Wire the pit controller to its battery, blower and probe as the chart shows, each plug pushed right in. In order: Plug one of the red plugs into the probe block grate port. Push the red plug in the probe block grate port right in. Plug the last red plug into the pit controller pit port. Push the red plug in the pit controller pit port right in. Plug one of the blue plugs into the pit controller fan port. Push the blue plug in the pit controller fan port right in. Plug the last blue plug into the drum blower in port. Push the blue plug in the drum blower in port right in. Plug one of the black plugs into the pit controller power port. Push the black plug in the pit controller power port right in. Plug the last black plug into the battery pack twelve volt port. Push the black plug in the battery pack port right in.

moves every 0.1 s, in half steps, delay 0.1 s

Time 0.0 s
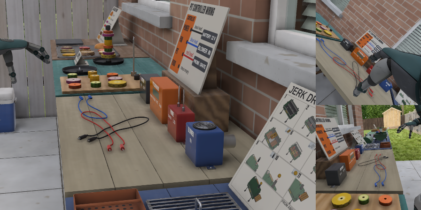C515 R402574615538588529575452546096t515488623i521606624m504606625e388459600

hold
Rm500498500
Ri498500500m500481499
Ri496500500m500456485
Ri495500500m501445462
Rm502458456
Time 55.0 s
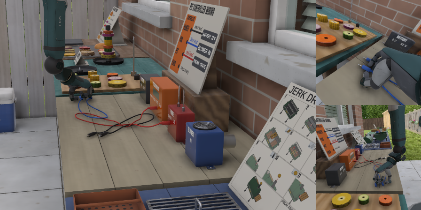C515 R419631737490592537590492543012t518528607i518565607m506543574e399498700

Ri499502502
hold
Rt499499500i499503502
Rt500505500i500496501
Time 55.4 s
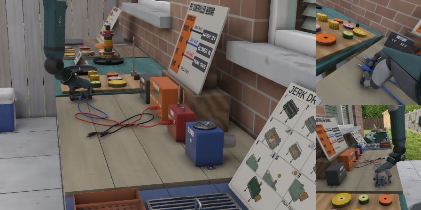C515 R419631736491592537590491543011t518528606i518564607m506543574e399498700

hold
Ri500496500
Ri501494500
Rt499502501
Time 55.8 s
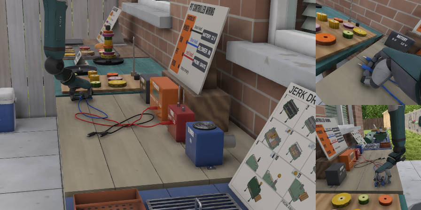C515 R419631736490592537590493543005t519533606i518561608m506543574e399498700

R501504504i501495500
Rt499499500i500498499
R500504502t500507497i501492495m500500498
Rt502514493i503486490m500500497
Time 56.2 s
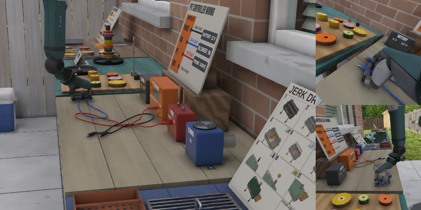C515 R419631737490592537590493543002t518533605i519557608m506543574e399498700

Rt502518490i504483488m500500497
Rt502517491m500500497
Rt502518490i504482488m500500497
Rm500500497
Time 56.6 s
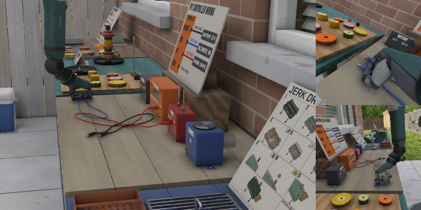C515 R419631737490592537590493543000t518535605i519556607m507543570e399498700

Rm500500497
Rt502518489m500500497
R500500500
R500496500m500500497
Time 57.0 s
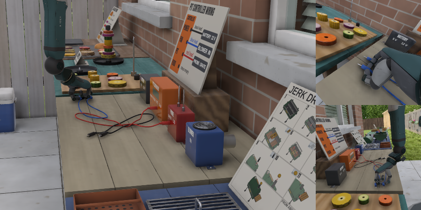C515 R419631737490592537590493543000t518535605i519556608m507543566e399498700

R504486499500502502500i504482488
R509468492501506504500t501514492i503485491m500501498
R515454483499512508500t501510495i502489494m500501498
R524444474501520516500t501508496i502491495
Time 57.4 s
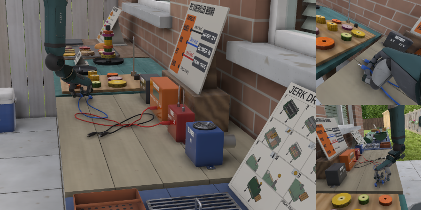C515 R420627736489592537591495540000t518535606i519555608m507544563e399494699

R533444466501528520500m500501499
R537456457501530520500
R540470452499530518500t501510494i500490494
R546484447499532518500t501509495i500491495
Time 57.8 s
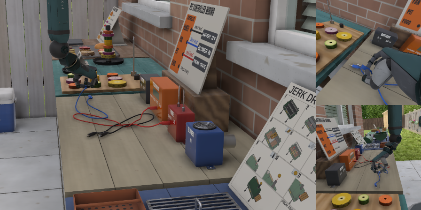C515 R427616728484590541597508521000t518535606i520555608m507545562e401482692

R547494445501534518500t501510494i501490494
R547500443501534516500t501508495i502492495
R547502443501532516500
R547502441502532514500t501509495i502491495
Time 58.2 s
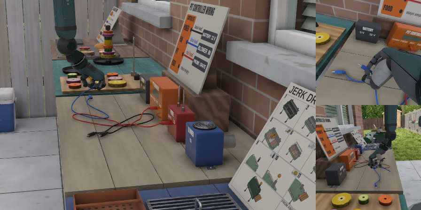C515 R436615717483587546598521497000t518535606i519555608m507545562e406477684

R547504441502534514500t501508496
R548504439503534516500
R549504441503534516500t501509495
R548504439502534514500
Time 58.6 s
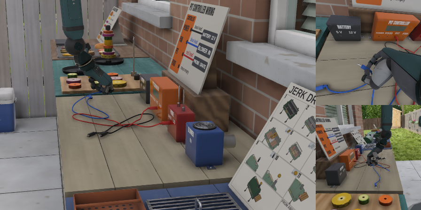C515 R446615705486584552591532474000t519535606i520555608m507545562e411477676

R546504439502532514500
R546504439502532514500i501492495
R548504439502534514500i501491495
R546504439502534514500i501492495
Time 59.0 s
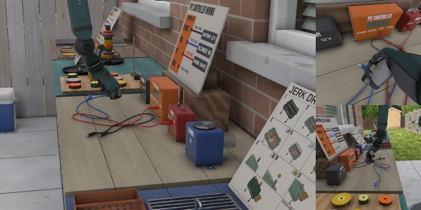C515 R456616693490582556578541453000t519535606i520555608m507545562e416477667

R546502439502534514500i501491495
R546502439502534514500i501492495
R546504439502534512500
R548504437504534511500i501491495
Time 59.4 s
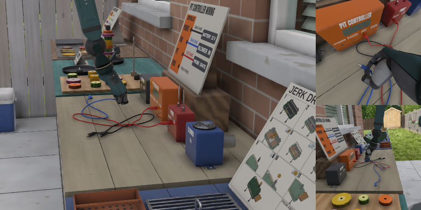C515 R466617681497580560559550437000t519535606i519555608m507545562e419478659

R550504437502534512500t501511494i501489494
R552506438502534514500t501513493i502488493
R555508440502532512500t502515491i502486491
R556512448502528510500t502517489i499484488
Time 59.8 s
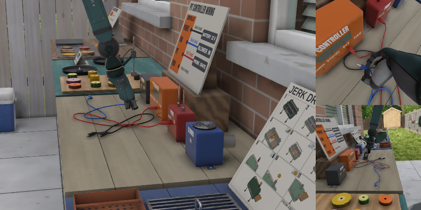C515 R477618668505578562536556426000t518535606i521555608m507545562e423481651

R554516458501524508500t503519488i503483488
R547516468501518506500
R539514477501512504500
R526510483500508502500
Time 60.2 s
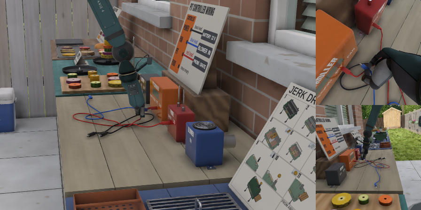C515 R488621660510578562520559422000t519535606i519555608m507545562e426488645

R514506489t502517490i504484490
R507502495500502500500t502515491i503486491
Rt501511494i502490494m500500499
R500500500t501508495i502492496
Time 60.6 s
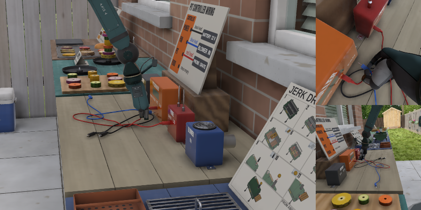C515 R491622659511578562518559422000t519535606i519555608m507545562e427492644

hold
Rm500500501
hold
hold
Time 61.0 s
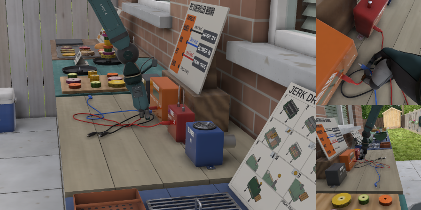C515 R491622659511578562518559422000t519535606i520555609m507545562e427492644

R506500501498490500500
R513500502496482501500
R514500502
R514498502500496500500
